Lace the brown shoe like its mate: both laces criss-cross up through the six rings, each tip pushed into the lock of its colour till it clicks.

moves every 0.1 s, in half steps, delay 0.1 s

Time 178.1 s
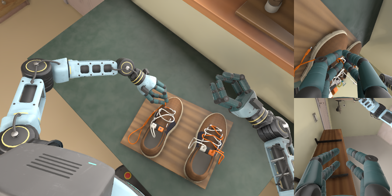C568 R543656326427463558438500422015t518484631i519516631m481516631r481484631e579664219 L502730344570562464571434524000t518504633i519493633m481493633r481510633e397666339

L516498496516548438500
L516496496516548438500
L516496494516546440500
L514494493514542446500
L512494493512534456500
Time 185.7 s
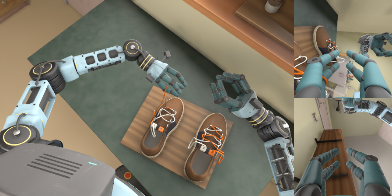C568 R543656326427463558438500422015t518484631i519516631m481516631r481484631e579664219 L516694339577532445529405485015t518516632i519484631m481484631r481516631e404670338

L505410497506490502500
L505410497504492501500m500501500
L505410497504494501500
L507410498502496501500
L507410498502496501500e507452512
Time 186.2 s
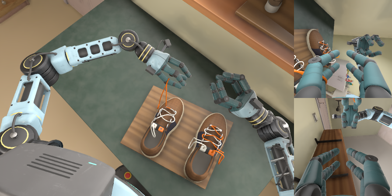C568 R543656326427463558438500422015t518484631i519516631m481516631r481484631e579664219 L518676339580535451531406483015t518516632i519484631m481484631r481516631e401661341

L507410498502496501500
L507410498502496501500
L507410498502496501500
L507412498502496501500
L507414498502496501500
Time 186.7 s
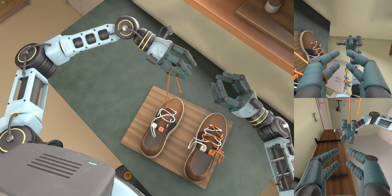C568 R543656326427463558438500422015t518484631i519516631m481516631r481484631e579664219 L520658339581536454532407483015t518516632i519484631m481484631r481516631e402652343

L505418497502496501500
R494500498 L505426497m500499500
R489500501 L503436497502498501500
R482504506 L503446497
R473506509 L503454497m500501500
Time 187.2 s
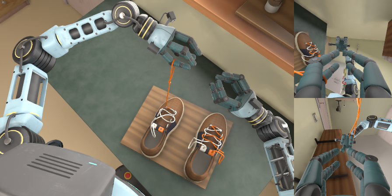C568 R542657326427463558438500422015t518484631i519516631m481516631r481484631e579664219 L521644339582537456533407482015t518516632i519484631m481482631r481516631e405645344

R462510513502500501500 L501464498
R452512516 L501470498m500502500
R447512519 L498480499
R445512521 L498486499
R445514521
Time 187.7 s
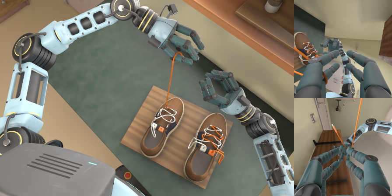C568 R534659330427462558438500422015t518484631i519516631m481516631r481484631e578667222 L522637339582538456533407482015t518516632i519484631m481484631r481516631e406641344

R445516521
R447514519
R450512518
R459510514
R469508508
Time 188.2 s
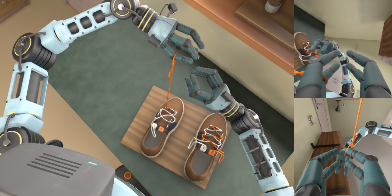C568 R524662334428462558438500422015t518484631i519516631m481516631r481484631e576671227 L522637339582538456533407482015t518516632i519484631m481484631r481516631e407641344

R480504505 Lm500499500
hold
hold
hold
Lm500501500
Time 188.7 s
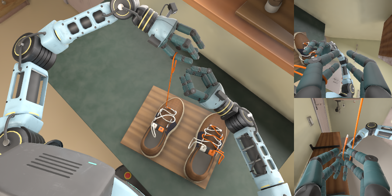C568 R521663336427462558438500422015t518484631i519516631m481516631r481484631e575673229 L522637339582537456533407482015t518516632i519484631m481483631r481516631e407641344

hold
hold
hold
hold
hold
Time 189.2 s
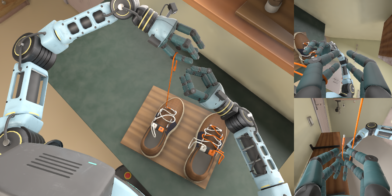C568 R521663336427462558438500422015t518484631i519516631m481516631r481484631e575673229 L522637339582537456533407482015t518516632i519484631m481484631r481516631e407641344

hold
hold
hold
R491498504500500506500
R483496510498500514500
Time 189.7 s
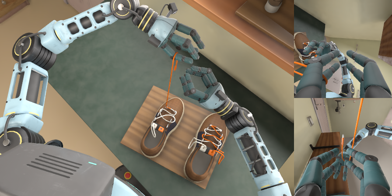C568 R521663336428462558438500422015t518484631i519516631m481516631r481484631e575673229 L522637339582537456533407482015t518516632i519484631m481484631r481516631e407641344

R473494518499500520500
R465490522498500522500e479526532
R467488522499500518500
R472486520
R479488515
